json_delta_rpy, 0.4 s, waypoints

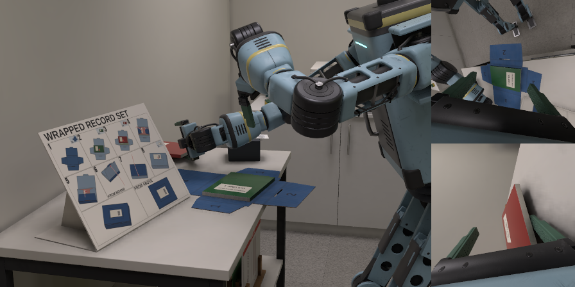R 670 -396 68, 42 -88 -22, -28 11 -95, 110. L 397 105 275, -19 -43 -88, 56 69 -46, 110. Base. Camera 423 1621 564, 6 -97 -24, -100 -6 -1

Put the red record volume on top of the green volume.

{"right": {"position": {"x": 4.5, "y": -1.6, "z": -0.3}, "rotation": {"roll": 0.5, "pitch": 0.1, "yaw": 0.0}, "grip": 0.78}, "left": {"position": {"x": -0.2, "y": -0.1, "z": 0.1}}, "base": {"forward": -0.1, "left": -0.2, "turn_left": 0.0}}
